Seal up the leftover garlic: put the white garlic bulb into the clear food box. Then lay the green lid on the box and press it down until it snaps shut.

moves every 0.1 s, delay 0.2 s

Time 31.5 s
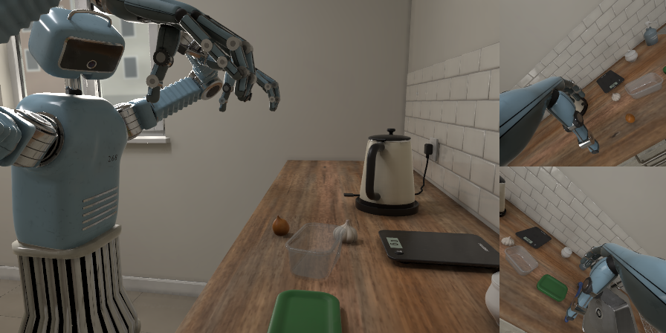C509 R481496382500600500598500480108t516523626i525655627m507655627r489656622l472656603e393498362 L497501493500600500402500520108t516477626i525345627m506345627r489344622l472344603e460481572

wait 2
Rr500488503l500497502
Rr499453501l502470515
Ri501500500r500422477l507429508
Rr502428450l509415471
Rr502461454l504445448
Rr502489475l501481460
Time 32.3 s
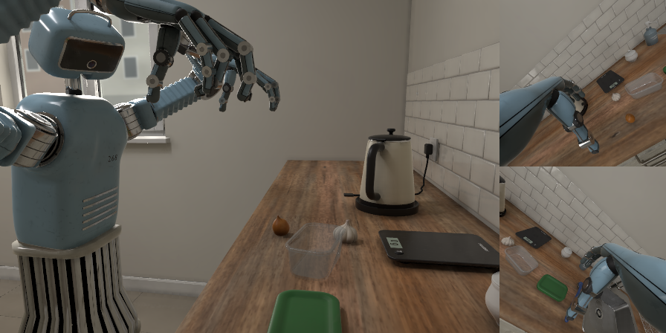C509 R481496382500600500598500480108t516523626i525655627m507655627r488586610l477597617e393498362 L497501493500600500402500520108t516477626i525345627m506345627r489344622l472344603e460481572

Rl500499482
Rt500499499r500499497l501499494
Rt500500499r500500498l501500496
R504503505500499500500t500508501i500488500m500488500
R512508513499498500500t500509502
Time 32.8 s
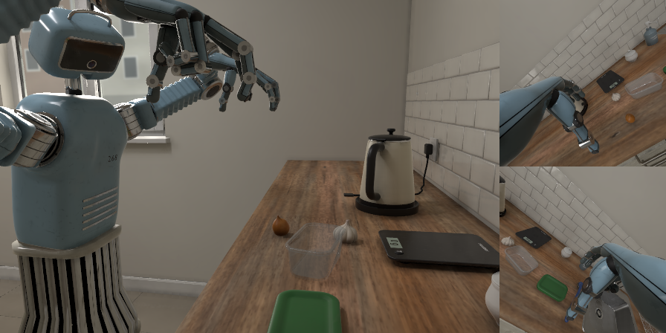C509 R481496382500600500598500480108t516523626i526655627m507655627r491563572l479561565e393498362 L497501493500600500402500520108t516477626i525345627m506345627r489344622l472344603e460481572

R521514521499496500500t500509500i500494500m500496500l501500499
R528519529499494499500t500507502i500498500m500497500r500500499l501500498 L500500501
R531523534498492499500t500501500i500497500r499500500l501500499
R533524536497491499500t500501499i500497500
R533524537497490499500t500503500i500497500m500497500r500500499l501500499
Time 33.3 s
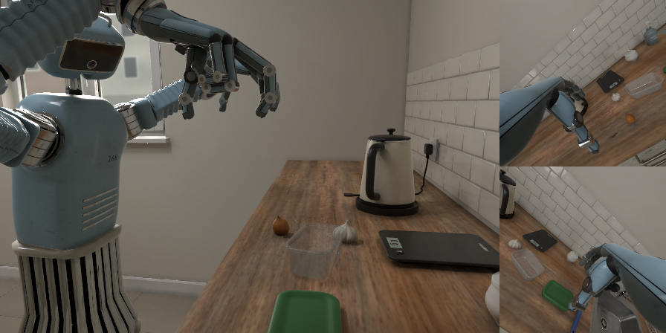C509 R491503392500600498599500488092t516535629i526644627m506644627r491563571l479561563e402501362 L497501493500600500402500520108t516477626i525345627m506345627r489344622l472344603e460481572

R533524537498488499500t500512501i499492502m500492501r500500496l501500496
R533524536498488499500t500500499i500499500m500499500r500500501l501500500
R534524535497488498500t500503499i500497500m500497500r500500499l501500499
R534524536497487498500t500496498i500505499m500504499r500501503l501500502
R533524536497487498500
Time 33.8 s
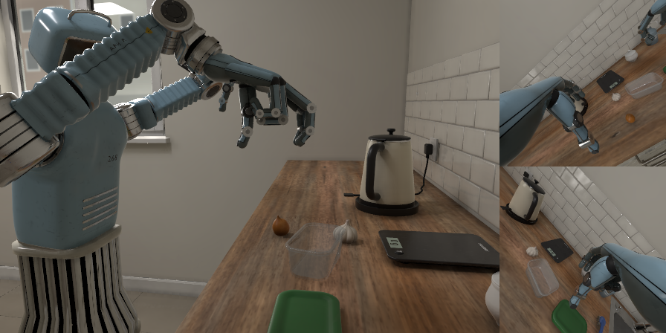C509 R510516412502600493600499508083t516538628i525638628m506638628r491563570l479561561e421510369 L497501493500600500402500520108t516477626i525345627m506345627r489344622l472344603e460481572

R533524535497487498500
R533524535497487498500
R533526535497487498500
R533528534497488498500
R532529533497489499500
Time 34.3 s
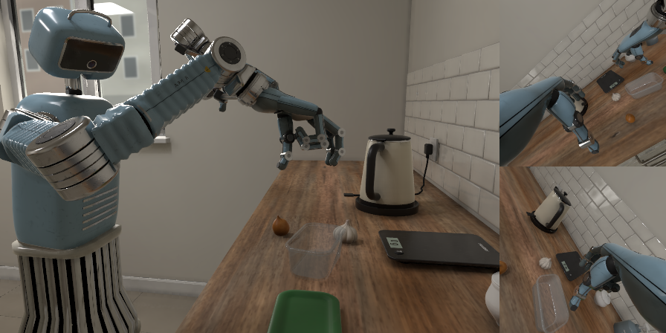C509 R528529431506599488595499532088t516537627i525642628m506641627r491563572l480561563e437518380 L497501493500600500402500520108t516477626i525345627m506345627r489344622l472344603e460481572

R531530531497489499500
R530533531498490498500
R529535530499491498500
R526533527499492498500
R522530523499494498500
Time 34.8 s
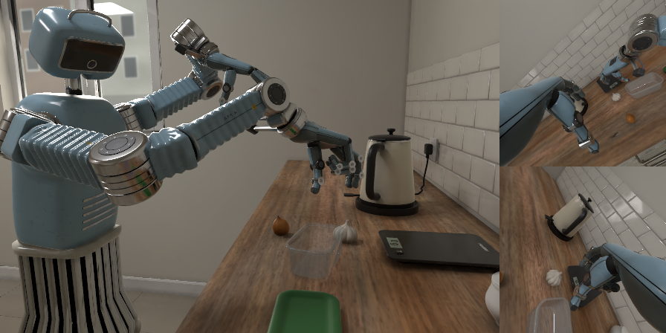C509 R545546449509598484586501551088t516537627i525642627m506641627r491563572l480561563e450524395 L497501493500600500402500520108t516477626i525345627m506345627r489344622l472344603e460481572

R516521515499497498500
R507510506
hold
hold
hold
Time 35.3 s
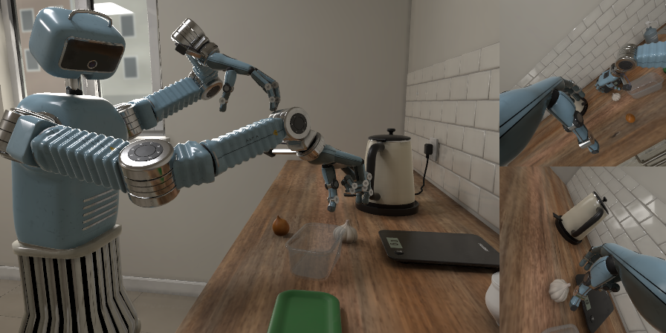C509 R554557458512598483582500558088t516537627i525642627m506641627r491563572l480561563e455528408 L497501493500600500402500520108t516477626i525345627m506345627r489344622l472344603e460481572

R500499499500500500500
R500501499t500505501i500495500m500494501
R500511500
R500524501t500505500i500495500m500495500
R500531500t500504500i500495500m500495500
R500531500t500504500i500495500m500495500e496513500
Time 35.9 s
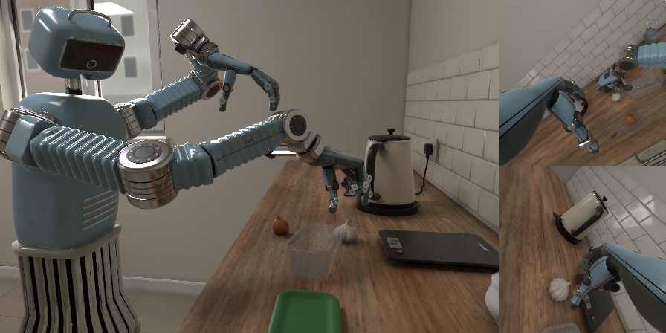C509 R554559458512598483582500558080t516540628i525638627m506637628r491563572l480561563e455530407 L497501493500600500402500520108t516477626i525345627m506345627r489344622l472344603e460481572

R500526500t500505500i500495500m500495500
R500519500t500505500i500495500m500495500
R499511500t500505500i500495500m500495500
Rt500505500i500495500m500495500
Rt499500500i500495500m500495500
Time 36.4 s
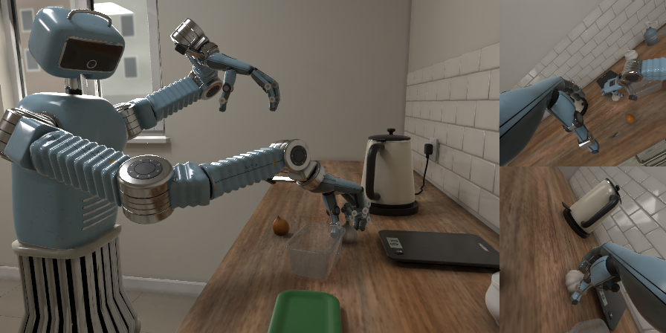C509 R554574458512598483582500558065t516548628i525630627m506629627r491563572l480561563e453536408 L497501493500600500402500520108t516477626i525345627m506345627r489344622l472344603e460481572

Rt500498500i500495500m500495500
Rt500498500i500495500m501495500
Ri500495500m501495500
Ri501500500m500495500
Ri501500500m499500500
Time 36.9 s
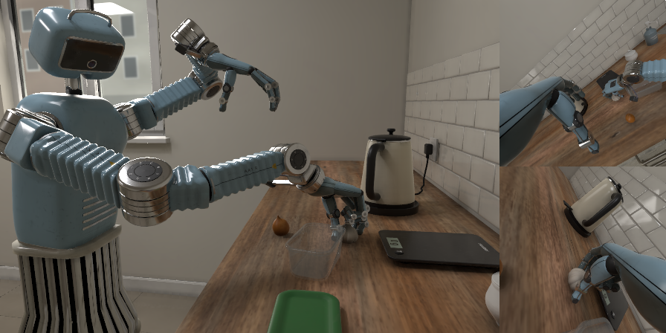C509 R554575458512598483582500558056t516549628i525623627m506622627r491563572l480561563e453537408 L497501493500600500402500520108t516477626i525345627m506345627r489344622l472344603e460481572

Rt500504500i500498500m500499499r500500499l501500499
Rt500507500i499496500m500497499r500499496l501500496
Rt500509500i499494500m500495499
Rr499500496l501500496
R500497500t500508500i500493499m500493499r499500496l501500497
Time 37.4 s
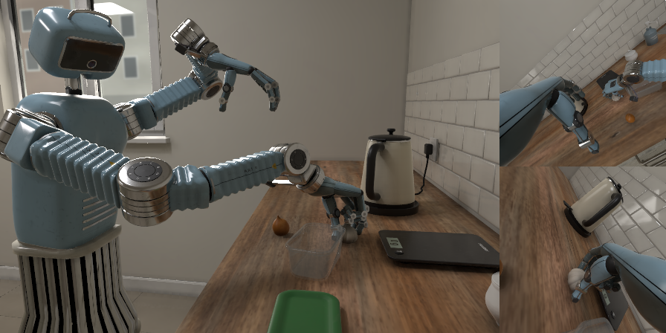C509 R554575458512598483582500558052t516551628i526621627m507619627r491563569l480561560e453537408 L497501493500600500402500520108t516477626i525345627m506345627r489344622l472344603e460481572

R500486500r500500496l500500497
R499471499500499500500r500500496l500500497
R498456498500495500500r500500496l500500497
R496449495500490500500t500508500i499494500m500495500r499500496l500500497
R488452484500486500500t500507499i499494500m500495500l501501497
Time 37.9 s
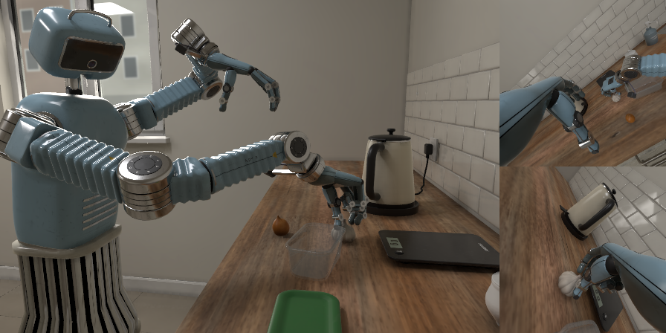C509 R554566458512598483581500559039t516558628i526615627m507613626r491562563l479561555e454534407 L497501493500600500402500520108t516477626i525345627m506345627r489344622l472344603e460481572

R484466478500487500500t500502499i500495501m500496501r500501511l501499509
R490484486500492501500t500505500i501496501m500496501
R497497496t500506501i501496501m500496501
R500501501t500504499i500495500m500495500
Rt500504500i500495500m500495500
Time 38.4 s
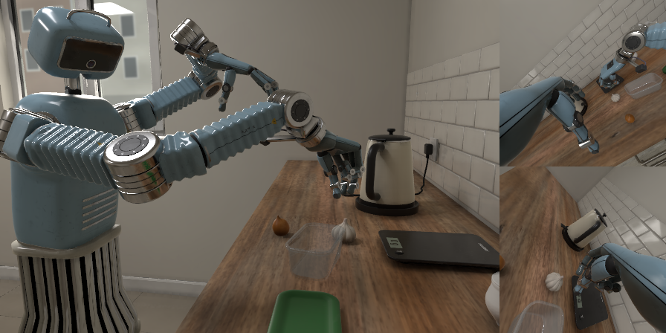C509 R549548451515598485569500573023t516567627i526607627m507606627r491562571l479560562e453525402 L497501493500600500402500520108t516477626i525345627m506345627r489344622l472344603e460481572

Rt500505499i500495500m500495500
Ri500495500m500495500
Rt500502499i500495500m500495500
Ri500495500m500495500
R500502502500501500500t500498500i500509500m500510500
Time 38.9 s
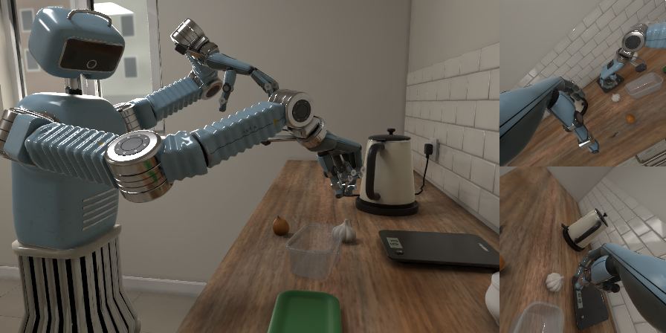C509 R549549451515598485568501573007t516575627i526599628m507598627r491563572l479560563e453525402 L497501493500600500402500520108t516477626i525345627m506345627r489344622l472344603e460481572

R504510507500506500500t500490502i500520500m500519500
R507519514500510500500t500479502i501529500m500526501
R509524517500513499500t500470501i499531499m500530501
R508523517500513499500t500475500i499524499m500525500
R505513510500508499500i499514499m500517498
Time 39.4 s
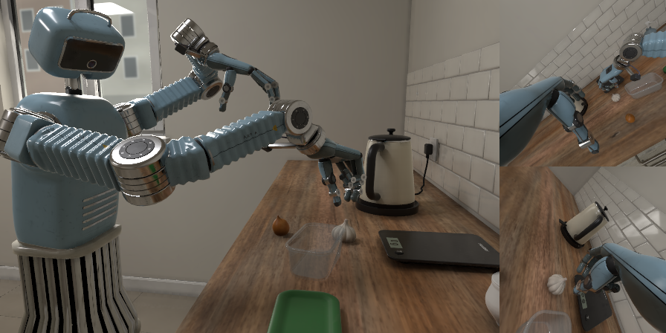C509 R551554455513598484576501565045t516560628i526622628m507620628r491563572l479560563e454527404 L497501493500600500402500520108t516477626i525345627m506345627r489344622l472344603e460481572

hold
Rt500497498
R499500500
R499504500t500499499i500495500m500495500
R499519500t500504500
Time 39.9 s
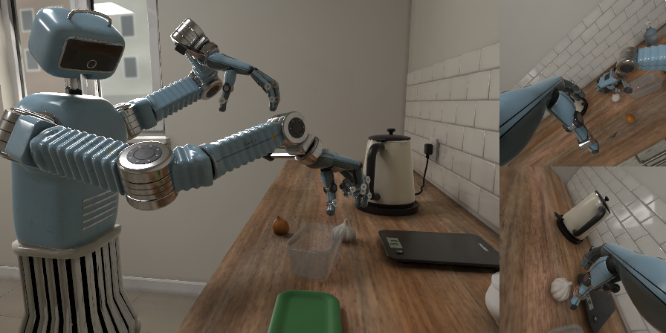C509 R553559459512598483582500557087t516538627i525642627m507642627r491563572l479560563e455530407 L497501493500600500402500520108t516477626i525345627m506345627r489344622l472344603e460481572

R499533500i500494500m500494500
R500535499t500505500i500494500m500495500
R500527499t500505500i500494500m500495500
R499514500t500505500i500494500m500495500
R499504500t500505500i500494500m500495500
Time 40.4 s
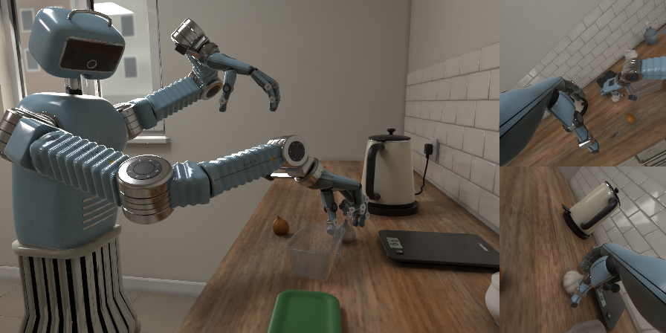C509 R553572458512598483582500558074t516543628i525633627m507634627r491563572l479560563e453536407 L497501493500600500402500520108t516477626i525345627m506345627r489344622l472344603e460481572

Rt500505500i500495500m500495500
R500500500t500505500i500495500m500495500
Rt500505500i500495501m500495501
Rt500505500i500495501m500495501
Rt500499500i501500500m500495500
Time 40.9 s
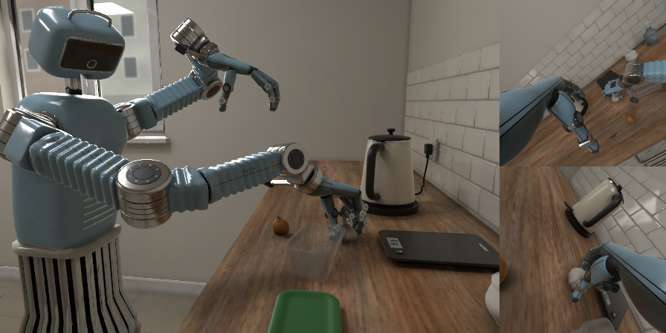C509 R553575458512598483582500558058t516551628i525625627m507627627r491563572l479560563e453538408 L497501493500600500402500520108t516477626i525345627m506345627r489344622l472344603e460481572

Rt500499500m500495500
Rt500501500m500500499
Rt500506500i499497500m500499500r500500498l501500498
Rt500509500i499495500m500497499r500499496l501500496
Rt500509500i499494500m500495499
Rr500500496l501500496
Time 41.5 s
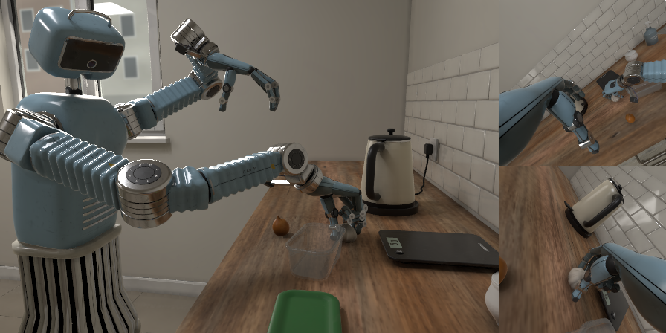C509 R553575458512598483582500558053t516553628i526624627m507622627r491563571l479560562e453538408 L497501493500600500402500520108t516477626i525345627m506345627r489344622l472344603e460481572

Rt500508500i500493500m500494500r500500496l501500497
R500496500r500500496l501500497
R500484500r499500496l500500497
R499469500500499500500
R498455498500494500500t501508500m500495499r499500496l500500497
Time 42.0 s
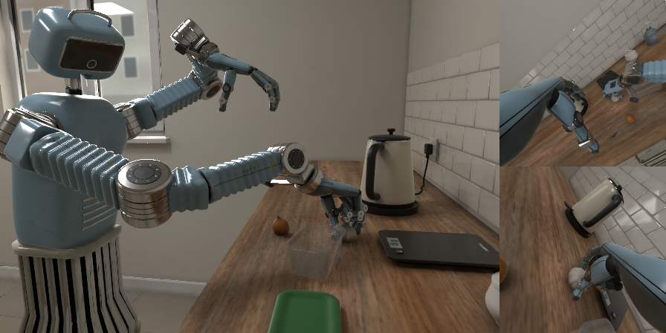C509 R553574458512598483582500558050t516555628i526623627m507621627r491562565l480561556e453537408 L497501493500600500402500520108t516477626i525345627m506345627r489344622l472344603e460481572

R495448493500489500500
R487452481501486500500r500501497l500501498
R478463469501483501500
R471479458500482501500r500502499l500501498
R468492452500482501500
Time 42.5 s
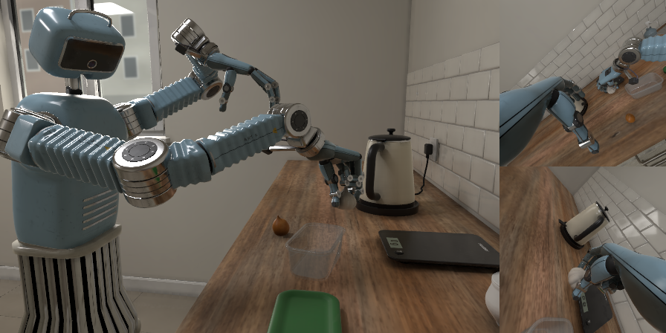C509 R551552455515598485573500568050t516555628i526623627m507621627r491561560l479561552e454527403 L497501493500600500402500520108t516477626i525345627m506345627r489344622l472344603e460481572

R467500450500483501500r499502499
R468504453501485501500e478503473
R474512463500490501500
R482516475500495501500
R491512488
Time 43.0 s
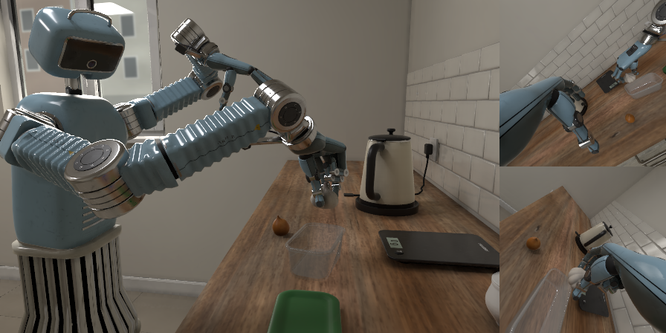C509 R534547431519598490548499588050t516555628i526623627m507621627r490564558l478562551e443527387 L497501493500600500402500520108t516477626i525345627m506345627r489344622l472344603e460481572

hold
hold
hold
R499516500
R499533500500499501500
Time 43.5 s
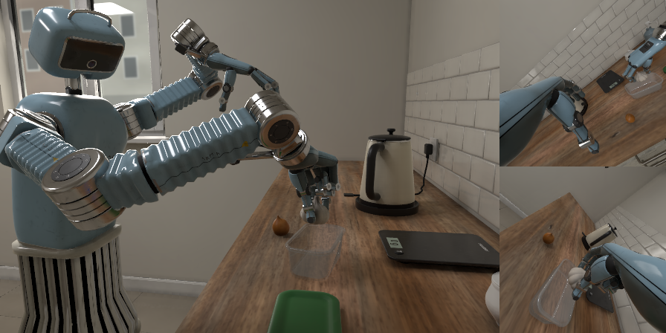C509 R530551424519598491544499590050t516555628i526623627m507621627r490564558l478562551e439530384 L497501493500600500402500520108t516477626i525345627m506345627r489344622l472344603e460481573

R499541500
R500539500
R499532501
R499522501
R499511500
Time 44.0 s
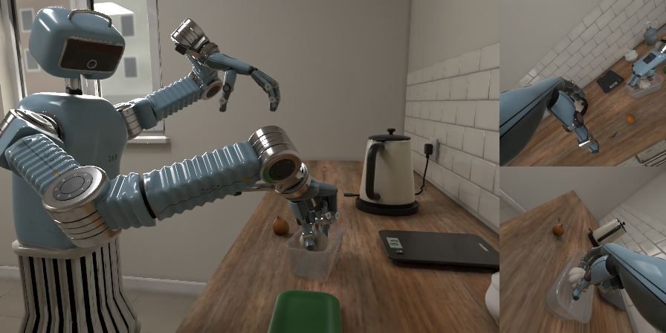C509 R530567424518598492543500590050t516555628i526623627m507621627r490564558l478562551e437538385 L497501493500600500402500520108t516477626i525345627m506345627r489344622l472344603e460481572

hold
R500499500
hold
R500499500500500499500t501506500i499495500m500496500
Rt500502500i500498500m500499500
Rt500499500i500501500m500501500
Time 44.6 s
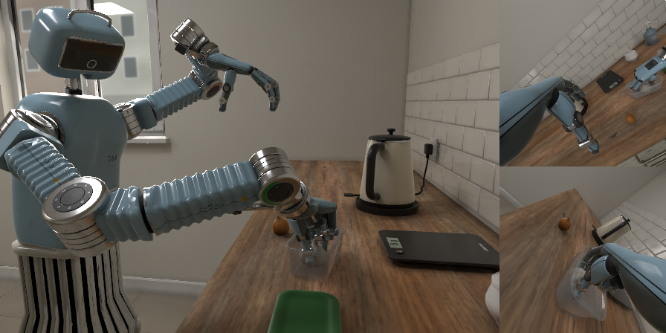C509 R529573424518598492543500590050t516555628i526623627m507621627r490564558l478562551e436541385 L497501493500600500402500520108t516477626i525345627m506345627r489344622l472344603e460481572

Rt500497500i500503500m500503500
Rt500495500i500505500m500505500
Rt500487500i500511500m500513500r500501504l501499505
Rt500491500i500509500r500499505l501499504
Ri499505500r500501507l501499508
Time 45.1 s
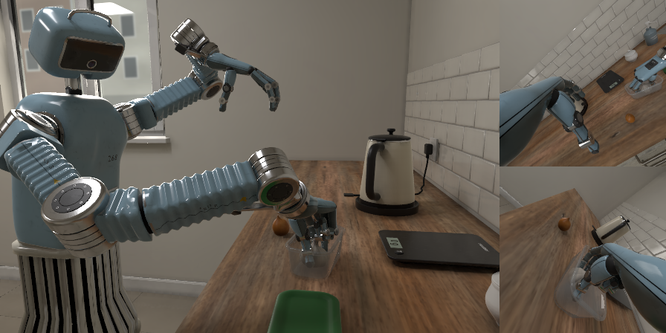C509 R529573424519598492543499590055t516553628i526625628m507623628r490564558l478562551e436541385 L497501493500600500402500520108t516477626i525345627m506345627r489344622l472344603e460481572

R499497500m500501500r500499507l501500504
R499485500r500501504l501501504
R500470500r500500503l501500502
R500456498500501500500r500500503l501500502
R498451494500503501500l501500502e502473492
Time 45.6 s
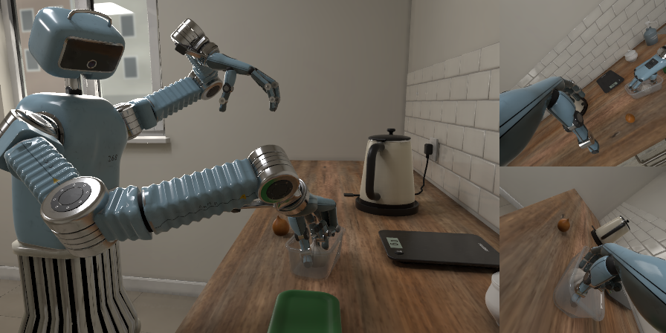C509 R529571424519598492543499590075t516543628i525635628m507635628r490564568l479561559e436540385 L497501493500600500402500520108t516477626i525345627m506345627r489344622l472344603e460481572

R495457481501512501500r500500502l501500502
R493469467503522501500r500500501
R492483460504526502500
R492494459504527502500
R493499462503527502500 L500500501
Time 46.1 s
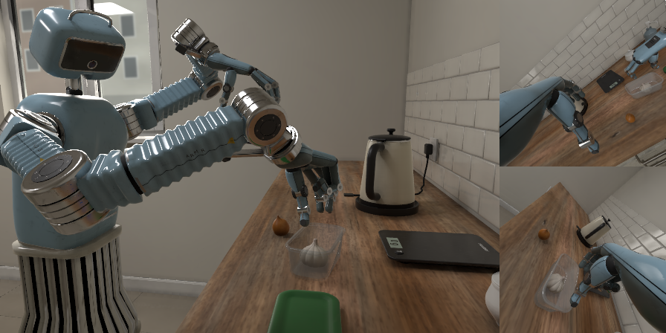C509 R528549416516598490559499581075t516543628i525635628m507635628r491564571l479561562e433529378 L497501493500600500402500520108t516477626i525345627m506345627r489344622l472344603e460481572

R493500464503528501500
R493499465503528501500
R493500464504527502500
R493500463504527502500
R493502462503528502500
